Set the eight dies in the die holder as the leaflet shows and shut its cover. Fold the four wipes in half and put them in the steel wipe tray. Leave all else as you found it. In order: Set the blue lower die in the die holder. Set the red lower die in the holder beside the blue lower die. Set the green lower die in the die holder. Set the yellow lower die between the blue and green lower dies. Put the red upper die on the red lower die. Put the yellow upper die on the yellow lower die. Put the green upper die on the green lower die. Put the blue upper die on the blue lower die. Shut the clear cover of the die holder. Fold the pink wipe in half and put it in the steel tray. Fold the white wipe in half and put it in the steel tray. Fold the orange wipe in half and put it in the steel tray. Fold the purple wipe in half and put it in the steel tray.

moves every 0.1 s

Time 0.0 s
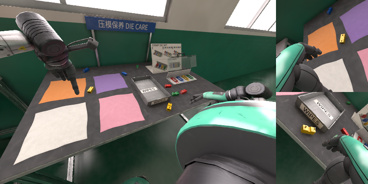C540 R597594333500600499439501579096t515488623i521606624m504606625r487607622l472604602e599585245 L436562328500600500561500421096t515512623i521394624m504394625r487393622l472396602e402529238 E463533

hold
hold
L503502499500500498500
L507505499500501495500
L511508498499501491500e498503498
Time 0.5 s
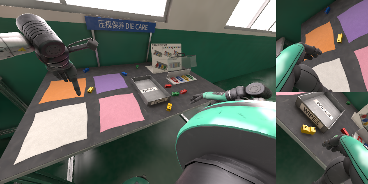C540 R597594333500600499439501579096t515488623i521606624m504606625r487607622l472604602e599585245 L437563327503600500560498420096t515512623i521394624m504394625r487393622l472396602e402530238 E463533

L516510497499501487500e497503497
L521512496499500484500e496505496
L526514494498500480500e496508497
L530513493497500476500e494510494
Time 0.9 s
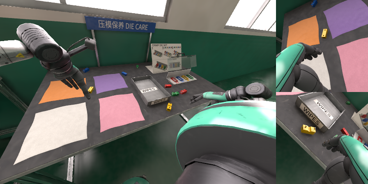C541 R597594333500600499439501579096t515488623i521606624m504606625r487607622l472604602e599585245 L449569325530595497557480420096t515512623i521394624m504394625r487393622l472396602e401531237 E463533

L534510491497499472500e494511494
L538506489496497468500e493512492
L540502488494495465500e493514491
L541495488493493462500e493515490
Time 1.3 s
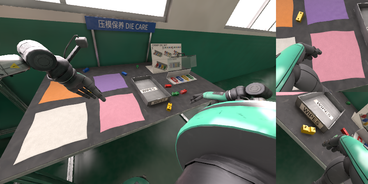C540 R597594333500600499439501579096t515488623i521606624m504606625r487607622l472604602e599585245 L466571321570571495545451425096t515512623i521394624m504394625r487393622l472396602e398537234 E463533

L539488488491490459500e492515488
L536482489488488456500e492517487
L529475493485486453500e492518486
L520469497482483452500e493518486
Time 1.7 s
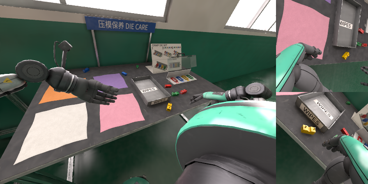C540 R597594333500600499439501579096t515488623i521606624m504606625r487607622l472604602e599585245 L482560318599514503514419443096t515512623i521394624m504394625r487393622l472396602e395543229 E463533

L510467501479481451500e493518484
L499468506476479450500e493519483
L487472512473478449500e494519483
L477477517471478450500e496519484
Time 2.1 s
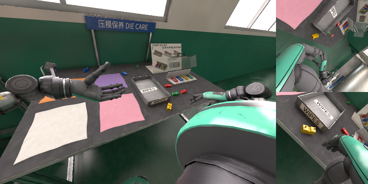C541 R597594333500600499439501579096t515488623i521606624m504606625r487607622l472604602e599585245 L479545322580454539463411472096t515512623i521394624m504394625r487393622l472396602e392550223 E463533

L469479523473478452500e498517487
L464478528477477455500e501516492
L459476532482475459500e503514499
L455475534485474465500
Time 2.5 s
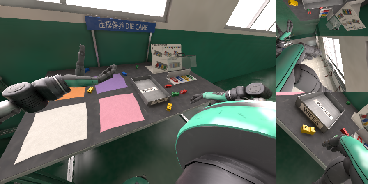C540 R597594333500600499439501579096t515488623i521606624m504606625r487607622l472604602e599584245 L462535336524438575423441476096t515512623i521394624m504394625r487393622l472396602e392556219 E463533

L452482533484474470500
R500499500 L452490529482475473500e507507508
L455503522478478475500e507508507
L463516515474482478500e507508507
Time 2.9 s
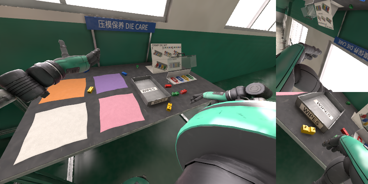C540 R597594333500600499439501579096t515488623i521606624m504606625r487607622l472604602e599585245 L440534348476462589415463461096t515512623i521394624m504394625r487393622l472396602e394559222 E463533

L473525507472486480500e506507507
L483530500470491482500e506507506
L488532492469495483500e505506504
L489531484469497483500e503504501
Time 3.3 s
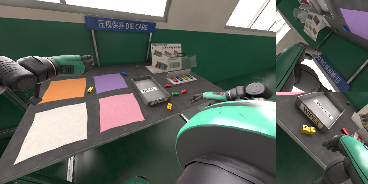C540 R597594333500600499439501579096t515488623i521606624m504606625r487607622l472604602e599585245 L433549346461511592411469466096t515512623i521394624m504394625r487393622l472396602e397561224 E463533

L484530476470497482500e498502496
L474527468470495480500e494500489
L464522460470492479500e490499483
L458515453472490480500e488496478
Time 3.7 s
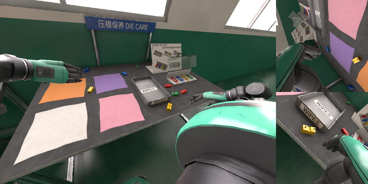C541 R597594333500600499439501579096t515488623i521606624m504606625r487607622l472604602e599584245 L421561331465558574406482469096t515512623i521394624m504394625r487393622l472396602e395562220 E463533

L458511450474489480500
L461504449476489482500
L467500451478490484500
L473497455482492486500
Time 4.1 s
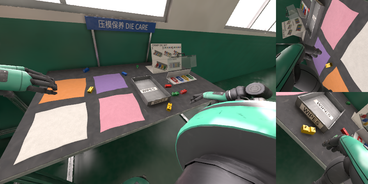C540 R597594333500600499439501579096t515488623i521606624m504606625r487607622l472604602e599585245 L407564309475585546408495461096t515512623i521394624m504394625r487393622l472396602e389560209 E463533

L478495460485493488500
L483494466488495491500
L488494473490496493500e497498490
L492496481493497495500
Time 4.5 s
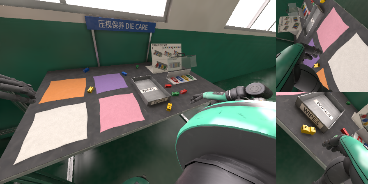C540 R597594333500600499439501579096t515488623i521606624m504606625r487607622l472604602e599584245 L402562295485594531410500456096t515512623i521394624m504394625r487393622l472396602e387558202 E463533

L494497489495498497500
hold
L499499499
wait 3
R499499501
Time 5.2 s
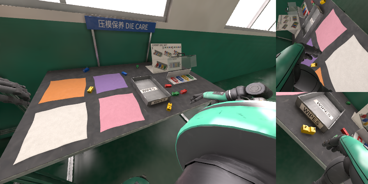C541 R597594333500600499439501579096t515488623i521606624m504606625r487607622l472604602e599585245 L401561293486595527411500455096t515512623i521394624m504394625r487393622l472396602e387557201 E463533

R494499504502498502500
R485498509505495504500e498503503
R476497515509492506500e497504505
R467494521512489508500e496505508
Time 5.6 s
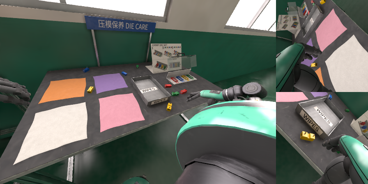C541 R591593337495600506434492575096t515488623i521606624m504606625r487607622l472604602e598586246 L401561293486595527411500455096t515512623i521394624m504394625r487393622l472396602e387557201 E463533

R457490525515486511500e494508511
R448485527519485514500e493509513
R440478528522484517500e491511515
R433470527524484520500e489512518
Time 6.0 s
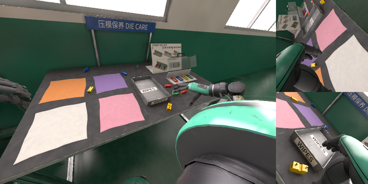C540 R569587349473592527425462553096t515488623i521606624m504606625r487607622l472604602e596589252 L400562293486595527411500455096t515512623i521394624m504394625r487393622l472396602e387557201 E463533

R429461525526485523500e487512520
R428452522527487526500e486512522
R429443518526489530500e484512524
R433437514524492533500e482512526
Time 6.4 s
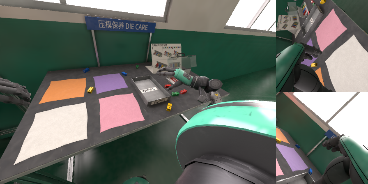C540 R537566359437561548439423518096t515488623i521606624m504606625r487607622l472604602e591594261 L400562293486595527411500455096t515512623i521394624m504394625r487393622l472396602e387557201 E463533

R440434511520495535500e481511527
R447434509515498535500e480509528
R453438509509501535500e479507529
R456445510502503533500e477506530
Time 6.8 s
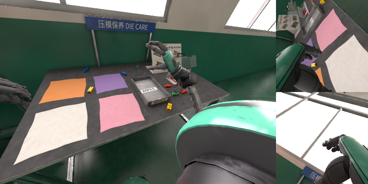C540 R513537363416513553483402497096t515488623i521606624m504606625r487607622l472604602e583597274 L400562293486595527411500455096t515512623i521394624m504394625r487393622l472396602e387557201 E463533

R457457512494503528500e476504530
R453470514488503522500e476501531
R447485512482502514500e477498530
R438501507477499505500e478496529
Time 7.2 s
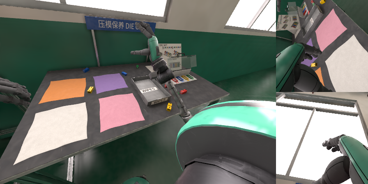C541 R494523369418495556515402513096t515488623i521606624m504606625r487607622l472604602e574597287 L400562293486595527411500455096t515512623i521394624m504394625r487393622l472396602e387557201 E463533

R429515498475496495500e479493529
R424528488475493486500e480490528
R424540476477490477500e482487528
R430546466481488470500e484484529
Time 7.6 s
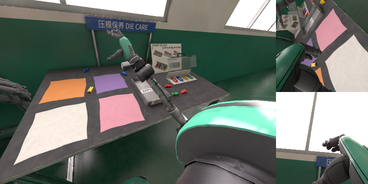C540 R463535365415527545496411546096t515488623i521606624m504606625r487607622l472604602e565593298 L400562293486595527411500455096t515512623i521394624m504394625r487393622l472396602e387557201 E463533

R442549461485487464500e485480530
R459547464490487462500e487475531
R477541474495489461500e489471531
R493532487498492463500
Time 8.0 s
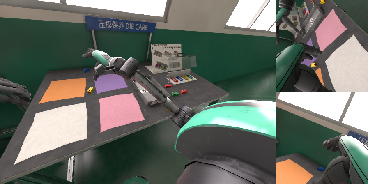C540 R445557350437573525446435554096t515488623i521606624m504606625r487607622l472604602e559584311 L400562293486595527411500455096t515512623i521394624m504394625r487393622l472396602e387557201 E463533

R505521498500495467500
R514513506502498470500e495468522
R520506510502499473500e497468519
R523501511502500476500e498470516
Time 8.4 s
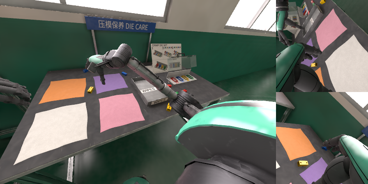C540 R450564351470592525423461550096t515488623i521606624m504606625r487607622l472604602e557571320 L400562293486595527411500455096t515512623i521394624m504394625r487393622l472396602e387557201 E463533

R524498511501501479500e498474513
R523496510501502481500e499477510
R522495508501502483500e499479508
R520494507500501486500e500482506
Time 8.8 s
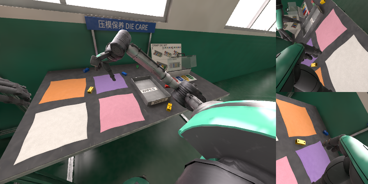C540 R462564356502596527415487552096t515488623i521606624m504606625r487607622l472604602e556561325 L400562293486595527411500455096t515512623i521394624m504394625r487393622l472396602e387557201 E463533

R518495505499501489500e501486505
R515495504500501491500e501489504
R510496503500501493500e500491503
R506497502e500495501
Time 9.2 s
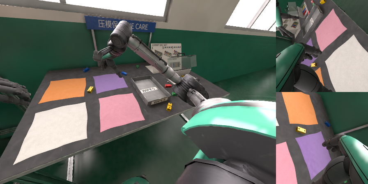C541 R469562358515595526415499553096t515488623i521606624m504606625r487607622l472604602e557555326 L401561293486595527411500455096t515512623i521394624m504394625r487393622l472396602e387557201 E463533

R503498500500500499500
R501500499
hold
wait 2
Ri501500500r500493501l500499501
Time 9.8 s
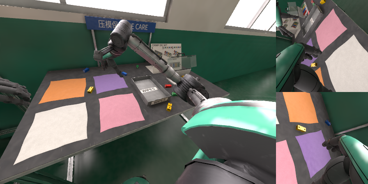C540 R470562358516595526415500553096t515488623i521606624m504606625r487607622l472604602e557555326 L400562293486595527411500455096t515512623i521394624m504394625r487393622l472396602e387557201 E463533

Ri502500500m501500500r500467498l502482507
Rm502500500r502438474l505451500
Ri502500500r502444453l507437474
Rr503467451l505454452
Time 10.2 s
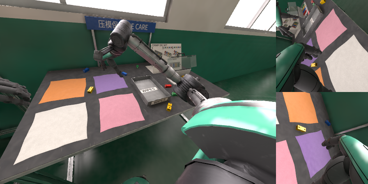C540 R470562358516595526415500553096t515488623i523606624m506606625r489547599l476556603e557555326 L400562293486595527411500455096t515512623i521394624m504394625r487393622l472396602e387557201 E463533

Rr502492471l503482460
Rr500499490l500499480
Rl501500496
Rr500501496l501501497
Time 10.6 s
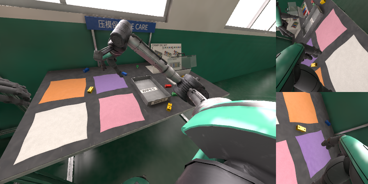C540 R470562358516595526415500553096t515488623i524605624m506606625r490539570l479538562e557555326 L400562293486595527411500455096t515512623i521394624m504394625r487393622l472396602e387557201 E463533

Rr500500498l501500498 Li501500500r500507501l500501501
Rr500500498 Li502500500m501500500r500533498l502518507
Rr500500498l500500499 Lm502500500r502562474l505549500
Li502500500r502556453l507563474
